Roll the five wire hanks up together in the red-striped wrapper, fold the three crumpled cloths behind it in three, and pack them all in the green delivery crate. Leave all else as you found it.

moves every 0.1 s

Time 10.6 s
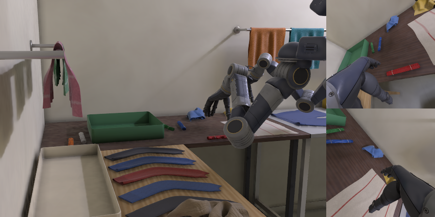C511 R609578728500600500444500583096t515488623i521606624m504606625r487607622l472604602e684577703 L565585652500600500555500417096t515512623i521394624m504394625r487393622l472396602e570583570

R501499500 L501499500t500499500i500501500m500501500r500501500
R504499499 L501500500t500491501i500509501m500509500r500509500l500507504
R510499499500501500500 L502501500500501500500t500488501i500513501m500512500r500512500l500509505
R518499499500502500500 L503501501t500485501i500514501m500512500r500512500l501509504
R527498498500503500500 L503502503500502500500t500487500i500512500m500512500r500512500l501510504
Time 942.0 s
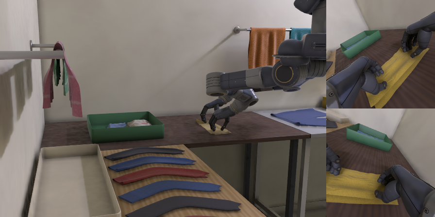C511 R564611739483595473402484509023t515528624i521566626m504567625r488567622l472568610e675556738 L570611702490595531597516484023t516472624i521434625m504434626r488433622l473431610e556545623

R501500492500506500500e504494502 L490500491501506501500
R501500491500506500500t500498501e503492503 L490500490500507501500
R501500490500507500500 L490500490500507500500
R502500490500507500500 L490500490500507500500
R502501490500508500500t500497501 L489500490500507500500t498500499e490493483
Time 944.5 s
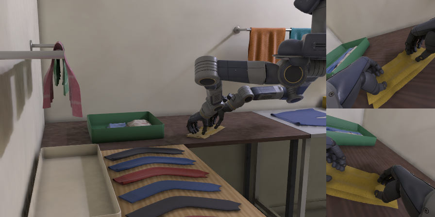C511 R566611713469594488427484566024t515528624i521566626m504567625r488567622l472568610e675571731 L545611683510594531570516430024t515473624i521434625m504434626r488433622l473431610e541528583

Lt498500501
L500500499
hold
hold
Lt498501500 B498503494
B493509483
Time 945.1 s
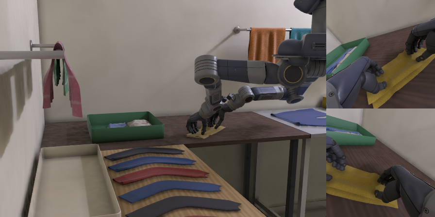C511 R567611713469594489428484568024t516528624i521566626m504567625r488567622l472568610e675571730 L545611683511594531568516429023t514472625i521434625m504434626r488433622l473431610e541527583

Rt500497501 B487515470
Lt500502500 B482521459
Rt498496501 B478527449
Lt501503500 B475532441
Lt501503500 B472535434
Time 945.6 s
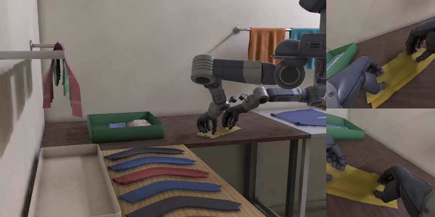C511 R588611711467594495442484580024t516527625i521566626m504567625r488567622l472568610e695571711 L561611685516594529554516418023t514472624i521434625m504434626r488433622l473431610e538527587

Rt497497500 Lt501503500 B471538428
R500501499 Lt501503500 B470540424
B469541423
Lt501502501 B469540424
Lt501502501 B470539426
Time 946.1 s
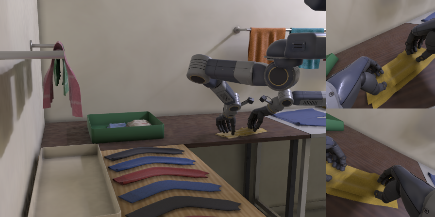C511 R616611702467594504464484592025t515527625i521566626m504567625r488567622l472568610e721571670 L583611684523594524531516406024t515473624i521434625m504434626r488433622l473431610e536527596

Lt501502501 B471537431
B474533437
B477529445
Rt498498500 B481524454
B485518465
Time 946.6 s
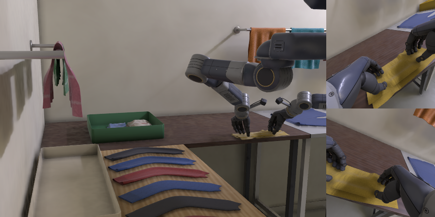C511 R637611688469594511486484598025t515527624i521566626m504567625r488567622l472568610e733571633 L601611678528594518509516402024t515473625i521434625m504434626r488433622l473431610e536527603

B490512477
Lt500501500 B495505489
hold
hold
hold
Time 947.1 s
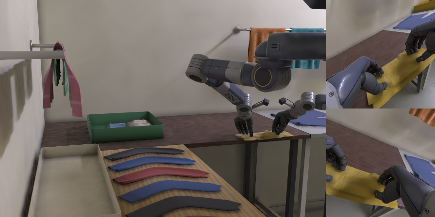C511 R641611685469594512490484598025t515526624i521566626m504567625r488567622l472568610e734571626 L605611677529594516505516401025t515474624i521434625m504434626r488433622l473431610e536527604

Rt498499500
hold
Lt500500501
Lt500500501
Lt500501500
Lt500501500
R500500499 L500500499
R499500497t498500501 L499499497500499500500
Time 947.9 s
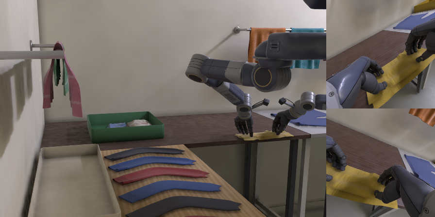C511 R641611685469594512490484598025t515527624i521566626m504567625r488567622l472568610e734571626 L605611677529594516505516401024t515473625i521434625m504434626r488433622l473431610e536527604

R497500495500499500500 L497499494500498500500t499501500
R495500492500498500500 L495500492
R494500491500498500500 L495500492500498500500
R494501491500498500500t499497500 L494500492500497500500
R494501492500498500500t500496500 L495500491
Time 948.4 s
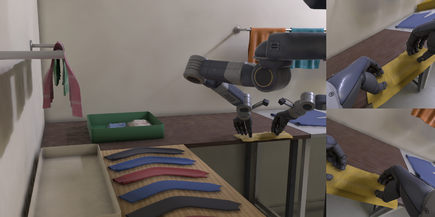C511 R639611682469594511488484598023t514529625i521566626m504567625r488567622l472568610e734572626 L603611674528594517508515402024t515473625i521434625m504434626r488433622l473431610e533529601

R494501492500498500500 L495500491500498500500
R494501491500498500500 L495500492500498500500
R495501491500498500500 L495501492500498500500
R495500492501498500500t501498500 L495501492500497500500t499500499
R496500494t501500500 L497499494
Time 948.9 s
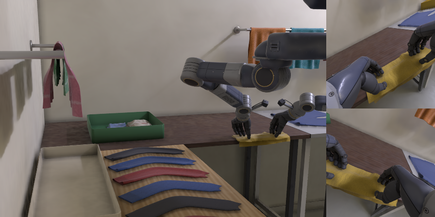C511 R636611678469594510484484597026t514525625i521566626m504567625r488567622l472568610e733573626 L600611669527594518513515402024t515473624i521434625m504434626r488433622l473431610e530531597

Rt501501500 L499499497t500499500
Rt501502500
hold
hold
hold
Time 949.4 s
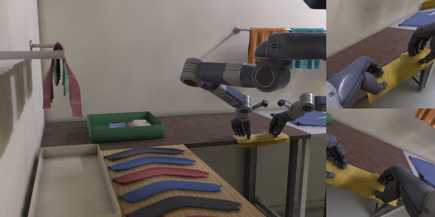C511 R635612677469594510484484597025t515527624i521566626m504567625r488567622l472568610e732573626 L599611668527594518513515402023t515472624i521434625m504434626r488433622l473431610e530531597

hold
R501500500 L501500500
hold
hold
hold
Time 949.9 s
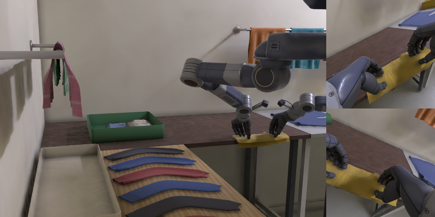C511 R635612677469594510484484597024t515527624i521566626m504567625r488567621l472568610e732573626 L600611669527594518513515402023t515472624i521434625m504434626r488433622l473431610e530531597

hold
hold
hold
hold
hold
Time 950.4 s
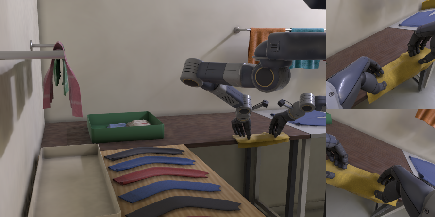C511 R635612677469594510484484597024t515527624i521566626m504567625r488567621l472568610e732573626 L600611669527594518513515402023t515472624i521434625m504434626r488433622l473431610e530531597

Rr499501500
hold
hold
hold
L500495498
Rr500500501 L501492497e501491501
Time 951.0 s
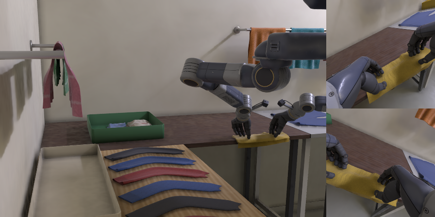C511 R635612677469594510484484597024t515527624i521566626m504567625r487567621l472568610e732573626 L600611668527594518513515402023t515472624i521434625m504434626r488433622l473431610e530530597

L501490497e501489501
Rr501500501 L501491497e500490500
L500494498
R500500499r500501500
hold
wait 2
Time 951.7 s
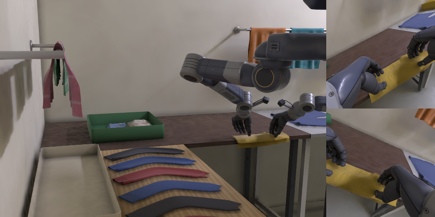C511 R635612677469594510484484597024t515527624i521566626m504567625r488567622l472568610e733573626 L600607667527594518513515402023t515472624i521434625m504434626r488433622l473431610e530526597

hold
hold
L502500496504499501500t500502500i500498500m500498499r500498500l500499500
L503499493507497502500t500510500i500490500m500490499r500490500l500490500
L503498492508496502500t500518500i500482500m500484500r500484500l500482500
L503498492508496502500t501524500i500476500m500478501r500479500l499479498
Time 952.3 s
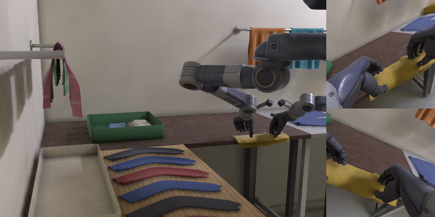C511 R635611677469594510484484597024t515527624i521566626m504567625r487567622l472568610e733573626 L601607665523593528517525405050t515485625i521420625m504421625r487420622l472416610e529534595

L503498492507497503500t501522500i500479500m500479500r500482500l500483496
L503498492507497503500t500514500r500486500
L503499492508496502500l500495498
L503499492508496502500e503518499
L503499492508496502500e503515500
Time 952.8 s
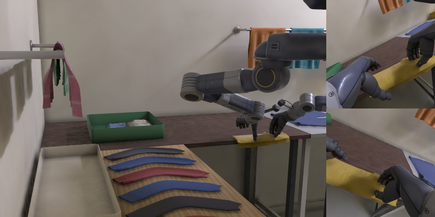C511 R635611677469594510484484597024t515527624i521566626m504567625r487567622l472568610e733573626 L602606662517589541521537410085t515504625i521403625m504403625r487403622l472403606e529544593

L503500492508497502500
L503502492508498503500
L502505493509499503500
L502507494510499503500
L502508494509499504500
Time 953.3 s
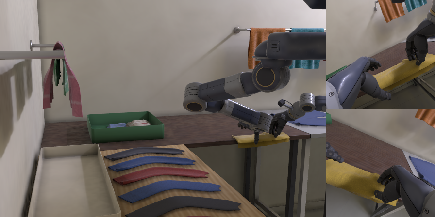C511 R635612677469594510484484597024t515527624i521566626m504567625r487567622l472568610e732573625 L603609659510581557522554419085t515504625i521403625m504403625r487403622l472403606e532554592

L502507494509499504500e508515502
L502507494510499503500e508514502
L502508494510499503500
L502508494509499503500
L502507494509499504500
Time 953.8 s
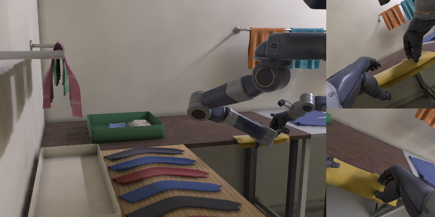C511 R635611677469594510484484597024t515527624i521566626m504567625r487567622l472568610e732573626 L604612657504570571519569430085t515504625i521403625m504403625r487403622l472403606e536562592

Rr500500499 L502507495509499504500
L500508498508499503500
L499508502506500501500
L499507504506500501500
Rr500500501 L499507503506500502500
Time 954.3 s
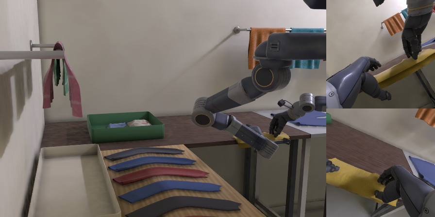C511 R635612677469594510484484597024t515527624i521566626m504567625r487567621l472568610e732573626 L604616658501561579516578440085t515504625i521403625m504403625r487403622l472403606e540568593

L499507503505500501500
L499507504505500501500
L499507504506500502500
L499507503505500501500
L499504501503500501500
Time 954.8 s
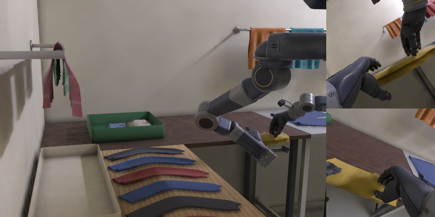C511 R635612677469594510484484597024t515527624i521566626m504567625r488567622l472568610e732573626 L603620660499553585514584448085t515504625i521403625m504403625r487403622l472403606e544572593

hold
hold
hold
L499500505
L498500510
L497499512
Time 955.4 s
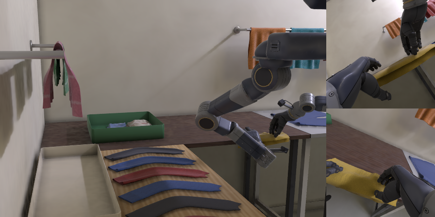C511 R635612677469594510484484597024t515527624i521566626m504567625r488567622l472568610e732573626 L602620662499552585513585449085t515504625i521403625m504403625r487403622l472403606e544572593

L497500512
L497500512e499502496
L497500512e498504494
L496499511
L496500512
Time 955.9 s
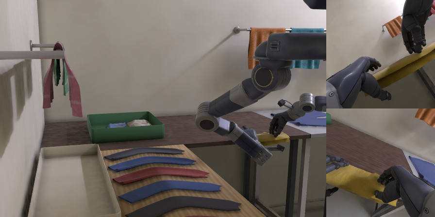C511 R635612677469594510484484597024t515527624i521566626m504567625r488567622l472568610e732573626 L601620669499552585513585449085t515504625i521403625m504403625r487403622l472403606e544573592

L497500512
L498499510e501503497
L499497503e498505492
L500496495e497505491
L501495492e497503493
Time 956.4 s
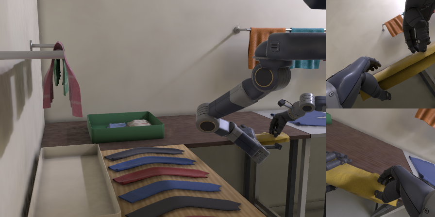C511 R636612677469594510484484597024t515527624i521566626m504567625r488567622l472568610e732573626 L600619673499552585513585449085t515504625i521403625m504403625r487403622l472403606e543574590

L502495492
L502494493
L502493493
L502493493
L501493493
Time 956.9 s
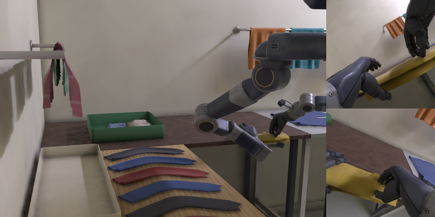C511 R635612677469594510484484597024t515527624i521566626m504567625r488567622l472568610e732573626 L601616669499552585513585449085t515504625i521403625m504403625r487403622l472403606e542574589

L501492495
L501491496
L501490496
L500491496
hold
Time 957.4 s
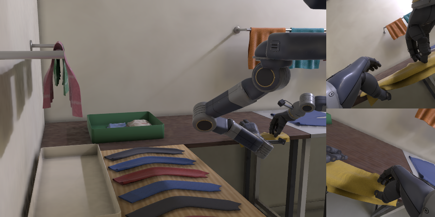C511 R635612677469594510484484597024t515527624i521566626m504567625r488567622l472568610e732573626 L601612667499552585513585448085t515504625i521403625m504403625r487403622l472403606e540572588

L500498499
hold
hold
L501498497t500497500i500504500m500505500r500503500
L501496496t500489500i500511500m500511500r500511500l500507503
L501495495m500506500
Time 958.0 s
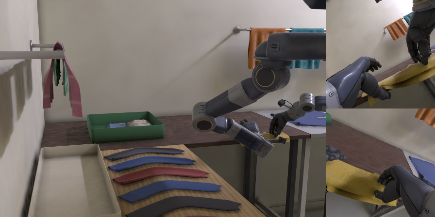C511 R635612677469594510484484597024t515527624i521566626m504567625r488567622l472568610e732573626 L601611666499552585513585449076t515499625i521409625m504409625r487407622l472404607e540572587

L501495495t500496499i500505500m500505500r500504500l500508503
L501496496t500498499i500502500m500503500r500502500l500504501
L500497498499500500500t500499500i500502500m500502500r500506500l500507500
L500497499t500492500i500506500m500503500r500507500l500506500
L500497498499500499500t500498500i500501500m500501500r500499500l500498500
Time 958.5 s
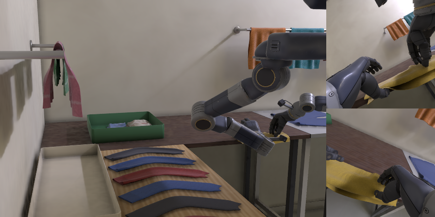C511 R635612677469594510484484597024t515527624i521566626m504567625r488567622l472568610e732573626 L602609665499553585513584448061t515492624i521416625m504414625r487418622l472417609e539571587

Li500498500
Li500497500
hold
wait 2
L501500500499500500500t500494500i500505500m500505500r500505500l500504500
hold
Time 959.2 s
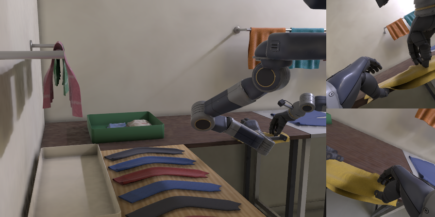C511 R635612677469594510484484597024t515527624i521566626m504567625r488567622l472568610e732573626 L602609664499554584514583447059t515490624i521416625m504416625r487415622l473413610e538571587

L500499499498500500500t500494500i500505500m500505500r500505500l500503499
L499499499498500499500t500496500i500505500m500505500r500505500l500503500
L500500499498500499500t500496500i500505500m500505500r500505500l500504500
L501501498498500499500i500505500m500505500r500505500l500505500
L500502498498500500500t500496500i500505500m500505500r500506500l500504500
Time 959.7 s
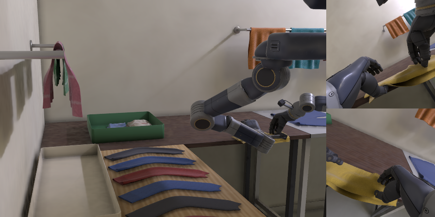C511 R635612677469594510484484597024t515527624i521566626m504567625r488567622l472568610e732573626 L602609664500557582515581444043t515483624i521424625m504425625r488423622l473420609e538571586

L500502498498500500500i500505500m500505500r500506500l500504500
L501501498498500500500t500496500i500505500m500505500r500506500l500504500
Rr499500500 L501501498498500499500t500496500i500505500m500505500r500506500l500504500
L500501498498500499500t500496500i500505500m500505500r500506500l500504500e500497503
L500502498t500496500i500505500m500505500r500506500l500504500
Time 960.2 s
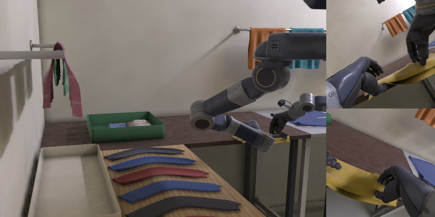C511 R635612677469594510484484597024t515527624i521566626m504567625r487567622l472568610e732573626 L602610663501560580516579441031t515478624i521432625m504432625r488432622l473426609e537570587

L501501498498500500500t500496500i500505500m500505500r500506500l500505500
L501501498t500496500i500505500m500505500r500506500l500505500
Rr501501500 L500501498498500499500t500496500i500505500m500505500r500506500l500505500
L500502498498500499500t500496500i500505500m500505500r500506499l500505500
L500501499498500500500t500496500i500506500m500505500r500506499l500505500
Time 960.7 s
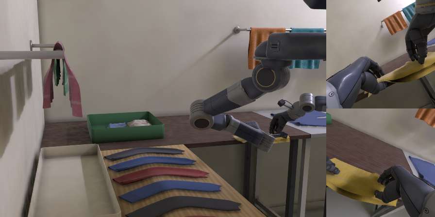C511 R635612677469594510484484597024t515527624i521566626m504567625r488567621l472568610e732573626 L602612663501563578517576438016t515472624i521440626m504441625r487443622l473434609e537570586

L500501499498500500500t500495500i500506500m500505500r500506500l500505500
L500501498t500495500i500506500m500505500l500505500
L500501498498500499500t500495500i500506500m500505500r500505500l500505500
L501501498t500495500i500506499m500505500r500505500l500505500
L501500499499500500500t500495500i500506498m500505500l500505500
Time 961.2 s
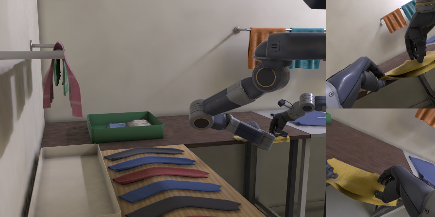C511 R636612677469594510484484597024t515527624i521566626m504567625r488567621l472568610e732573626 L602613662502566575517574435003t515465624i521448626m504447626r487450622l473441609e537570586

Rr500500501 L500500499499500500500t500494500m500506500l500505500
L500500499m500505499l500505500
Lt500490497i499505498m500503498l500506500
Rr499500500 Lt501482494i499510497m501505497
L500500499t502478491i499513495m501506496
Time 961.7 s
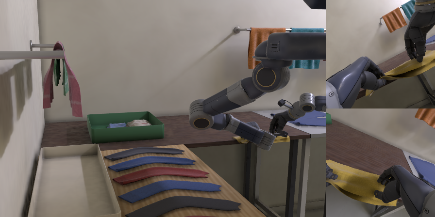C511 R636611677469594510484484597024t515527624i521566626m504567625r488567622l472568610e732573626 L602613662502566575517573434000t515464625i521449626m504451626r487453622l472451610e537570586

Lt502478492
hold
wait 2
R501496498
R501492497e502494504
R501490497r501500500
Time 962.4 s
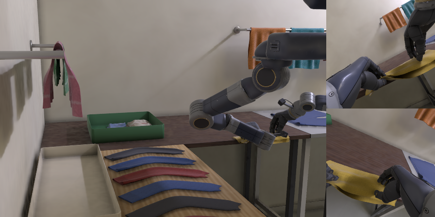C511 R636610677469594510484484597024t515527624i521566626m504567625r487567622l472568610e733572626 L602613662502566575517573434000t516465625i523450626m504451626r487453622l472451609e537570586

R500491497
R500494498
hold
hold
R502499497503499501500t500496500i500504500m500504500r500504500l500504500
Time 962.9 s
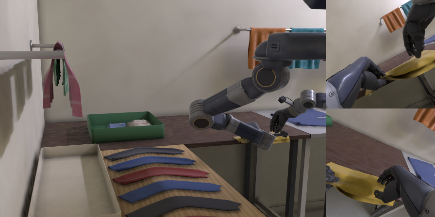C511 R636608676469594510484484597024t515527624i521566626m504567625r488567622l472568610e733571627 L602613662502566575517573434000t516465625i523450626m504451626r487453622l472451609e537570586

R504498494506498501500t500488500i500512500m500512500r500511500l500513500
R505498493507498502500t500480500i500520500m500519500r500516500l499520499
R504499492508497502500t500478500i500522500m500522500r500521500l500518498
R504499493508497501500r500516500l501510498
R503499493508498501500
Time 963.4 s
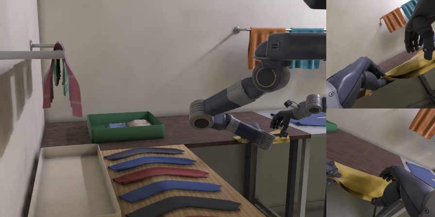C511 R638607673465591521480471593073t515503625i521591626m504591626r488591622l472591608e738575619 L602613662502566575517573434000t516465625i523450626m504451626r487453622l472451609e537570586

R504499493507498502500
R504499493507498502500l500501500
R504499493508498502500
R504499493508498502500l500501500
R503502493508498502500l500502499
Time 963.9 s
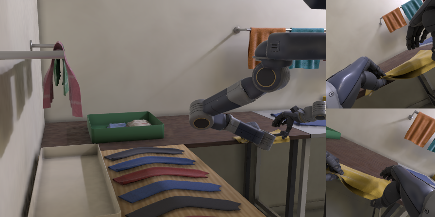C511 R640606671462587532478458588078t515500625i521593626m504593625r488593622l473593608e741579608 L602613662502566575517573434000t516465625i523450626m504451626r487453622l472451609e537570586

R502505494509499502500e501511476
R502507494510500502500e499513473
R502507494510500503500l499503499e497513471
R502506494510500503500
R501506494510500502500
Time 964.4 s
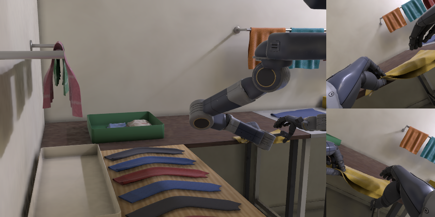C511 R641609668457578546479442579078t515500625i521593626m504593625r488593622l473593608e741585593 L602613662502566575517573434000t516465625i523450626m504451626r487453622l472451609e537570586

R502507494510500502500e496507480
R502507494510500503500e500501491
R502507494510500503500e503497500
R501507495509500502500e503496508
R500506498508500502500e501497512
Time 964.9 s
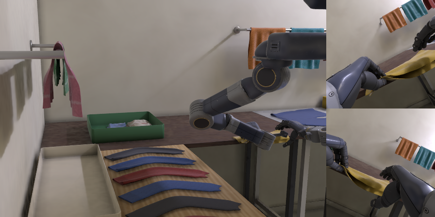C511 R641613666454566559483428567078t515500625i521593626m504593625r488593622l472595607e741586589 L602613662502566575517573434000t516465625i523450626m504451626r487453622l472451609e537570586

R499506501507500502500e499499512
R499506503506500501500e497500512
R499506503505500501500e496500512
R499506503505500502500
R498506503506500502500
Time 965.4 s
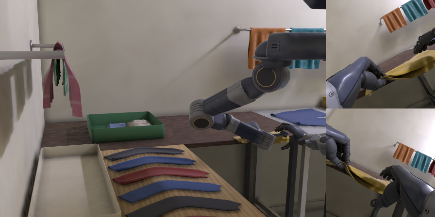C511 R641616667452557566485420558078t515500625i521593626m504593625r488593622l472595607e740586595 L602613662502566575517573434000t516465625i523450626m504451626r487453622l472451609e537570586

R498506503506500501500
R498506502505500501500
R499504501503500501500
hold
hold
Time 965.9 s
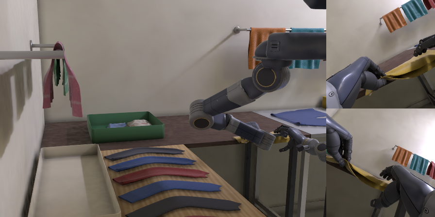C511 R640619669451551571487415551078t515500625i521593626m504593625r488593622l472595607e737587597 L602613662502566575517573434000t516465625i523450626m504451626r487453622l472451609e537570586

hold
R499499504
R497498509
R496498511
R497499511
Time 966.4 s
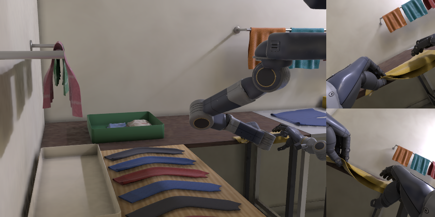C511 R639618673451551571487415551078t515500625i521593626m504593625r488593622l472595607e736588598 L602613662502566575517573434000t516465625i523450626m504451626r487453622l472451609e537570586

R497499511
R496498511e493504501
R496498511e493505500
R497498509
R499496504
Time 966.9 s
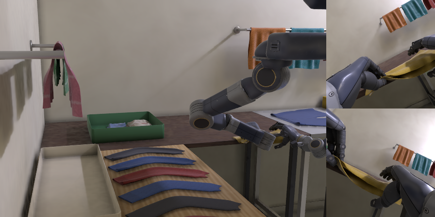C511 R637618679451551571487415551078t515500625i521593626m504593625r488593622l472595607e733590599 L602613662502566575517573434000t516465625i523450626m504451626r487453622l472451609e537570586

R500494498
R502493495
R502494494
R501493495
R501493496
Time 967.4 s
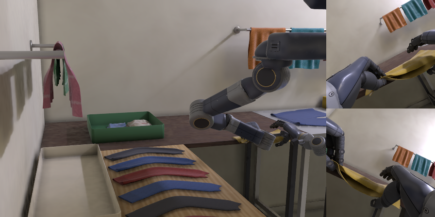C511 R637614677451551571487415551078t515500625i521593626m504593625r488593622l472595607e734589598 L602613662502566575517573434000t516465625i523450626m504451626r487453622l472451609e537570586

R501493496
R501493496
R501495497
hold
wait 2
R500498498t500504500i500497500m500495500r500496500l500496502
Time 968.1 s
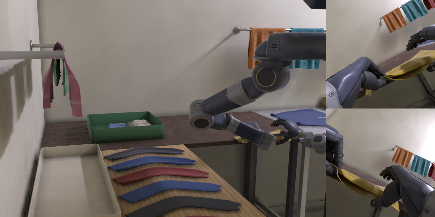C511 R638612676451551571487415551078t515500625i521593626m504593625r488593622l472595607e736588597 L602613662502566575517573434000t516465625i523450626m504451626r487453622l472451609e537570586

R500496497
R501495496t500504500i500496500m500495500r500496500l500496501
R501495496t500504500i500497500m500495500r500496500l500496501
R501495497t500504500i500496500r500496500
R501496498499500500500t500504500i500496500
